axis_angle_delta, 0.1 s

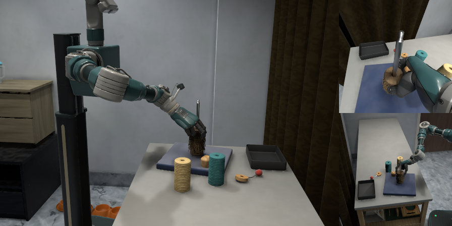R 528 -44 124, 24 43 -87, 88 -48 1, 49, tips 15 14 125, 24 78 125, 6 78 125, -10 41 61, -20 40 55. Base. Camera 817 -1363 574, -29 92 -26, 95 30 1

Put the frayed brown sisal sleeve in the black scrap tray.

position: 0.0 0.0 4.8; gripper: 3.4; thumb: 0.2 2.3 -0.5; index: -0.1 -1.4 -0.2; middle: 0.0 -1.2 -0.3; ring: 0.0 0.0 -0.2; little: 0.0 0.0 -0.2
base: 0.0 0.0 0.0
